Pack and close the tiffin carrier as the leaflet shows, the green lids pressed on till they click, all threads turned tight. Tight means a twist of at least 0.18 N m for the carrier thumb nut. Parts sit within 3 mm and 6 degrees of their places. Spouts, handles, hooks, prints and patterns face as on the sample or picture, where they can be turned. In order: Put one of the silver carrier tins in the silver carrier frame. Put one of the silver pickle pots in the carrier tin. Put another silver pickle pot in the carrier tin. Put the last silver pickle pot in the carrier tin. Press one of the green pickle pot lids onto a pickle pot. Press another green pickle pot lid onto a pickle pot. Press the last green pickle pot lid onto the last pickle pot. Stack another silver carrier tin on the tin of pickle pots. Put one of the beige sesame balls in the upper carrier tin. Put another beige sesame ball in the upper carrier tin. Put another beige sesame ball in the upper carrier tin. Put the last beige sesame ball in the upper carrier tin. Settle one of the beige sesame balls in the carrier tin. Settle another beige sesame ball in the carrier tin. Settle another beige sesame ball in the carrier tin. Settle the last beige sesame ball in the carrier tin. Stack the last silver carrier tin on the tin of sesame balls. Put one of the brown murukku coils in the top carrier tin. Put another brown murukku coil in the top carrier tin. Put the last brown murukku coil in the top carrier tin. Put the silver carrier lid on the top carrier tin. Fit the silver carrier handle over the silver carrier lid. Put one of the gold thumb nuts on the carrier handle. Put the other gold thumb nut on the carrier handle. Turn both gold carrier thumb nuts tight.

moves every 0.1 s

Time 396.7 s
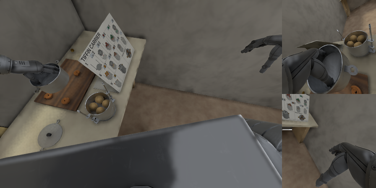C563 R603574320500600500483500599081t513489603i518589604m503590605r489590602l476588586e625563233 L398598317500600500416500445081t501501604i518396597m503394602r492467555l482467550e369553233

L561460494500517500500
L561463484500517499500
L561466476500517499500
L560469470500517499500
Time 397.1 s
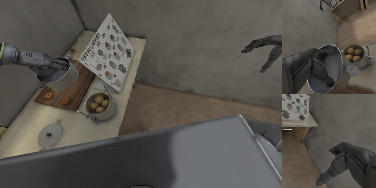C563 R603574320500600500483500599081t513489603i518589604m503590605r489590602l476588586e625563233 L416587313499600500408500461081t501501604i518396597m503394602r492467555l482467550e370552237

Re500500501 L560473466500517499500e501492508
L559481465500517499500
L558493465500516499500
L547516471499513499500
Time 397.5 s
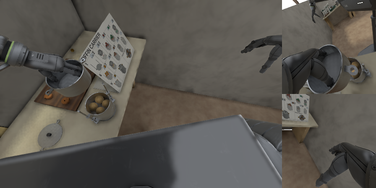C563 R602574320500600500483500599081t513489603i518589604m503590605r489590602l476588586e625563233 L434582303499600501403500477081t501501604i518396597m503394602r492467555l482467550e370550240

L534539479499509499500
L519555487
L509559493
L503549496
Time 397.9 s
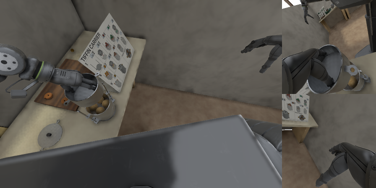C563 R602574320500600500483500599081t513489603i518589604m503590605r489590602l476588586e625563233 L440597300500600499401500483081t501501604i518396597m503394602r492467555l482467550e370553242

L501536497
L500522498
L500512498
L500506499
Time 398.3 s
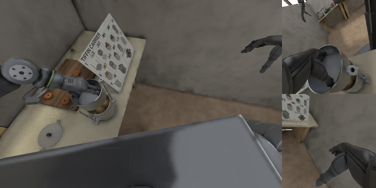C563 R603574320500600500483500599081t513489603i518589604m503590605r489590602l476588586e625563233 L441605299500600499401500483081t501501604i518396597m503394602r492467555l482467550e370556241

L500503499
hold
hold
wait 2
L500500498501499501500
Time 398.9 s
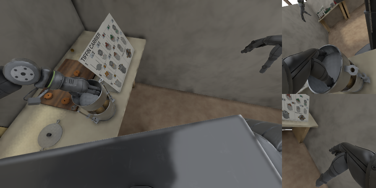C563 R603574320500600500483500599081t513489603i518589604m503590605r489590602l476588586e625563233 L441606299500600500401500483081t501501604i518396597m503394602r492467555l482467550e370556241

L500501498501498502500
L501502498501497502500
L501502497501496503500
L501502497500496503500
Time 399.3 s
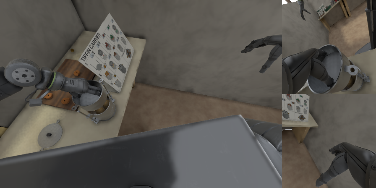C563 R603574320500600500483500599081t513489603i518589604m503590605r489590602l476588586e625563233 L441606299498600500402498480081t501501604i518396597m503394602r492467555l482467550e370556241

L501503497500496503500
L501504498500496502500
L501506498
L501507498501498501500
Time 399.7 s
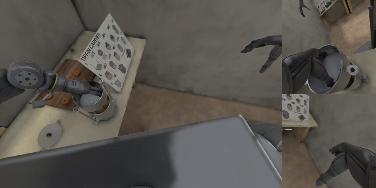C563 R602574320500600500483500599081t513489603i518589604m503590605r489590602l476588586e625563233 L441608299495600500403495476081t501501604i518396597m503394602r492467555l482467550e370556241

L500509498
L500510498
L500510498
L500510499
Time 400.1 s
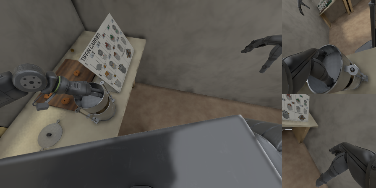C563 R602574320500600500483500599081t513489603i518589604m503590605r489590602l476588586e625563233 L441611298495600501403495476081t501501604i518396597m503394602r492467555l482467550e370557241

L500510499
L500511499e500500502
L500510499
hold
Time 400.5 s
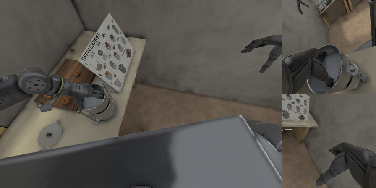C563 R603574320500600500483500599081t513489603i518589604m503590605r489590602l476588586e625563233 L441614298495600501403495476081t501501604i518396597m503394602r492467555l482467550e370557242

L500503499
hold
hold
hold
L500504498
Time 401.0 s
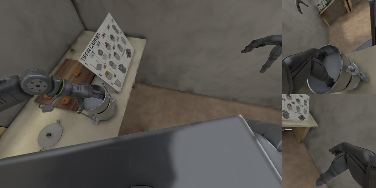C563 R602574320500600500483500599081t513489603i518589604m503590605r489590602l476588586e625563233 L441615299495600501403495476081t501501604i518396597m503394602r492467555l482467550e370557242

L500510498
L500513498
L499513499
L499509499
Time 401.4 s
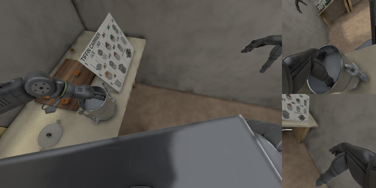C563 R602574320500600500483500599081t513489603i518589604m503590605r489590602l476588586e625563233 L441619298495600501403495476081t501501604i518396597m503394602r492467555l482467550e370558242

hold
hold
hold
Lt509512498i502512506m502519503
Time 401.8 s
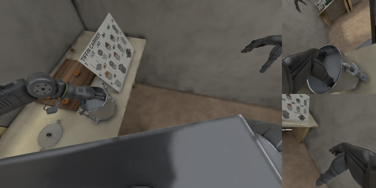C563 R602574320500600500483500599081t513489603i518589604m503590605r489590602l476588586e625563233 L441620299495600501403495476081t502501604i518396597m503394602r492467555l482467550e370559243

L500500499t511498500i502523508m502525503
Lt510494500i502526508m502527503
hold
L499500498500499500500t503496500
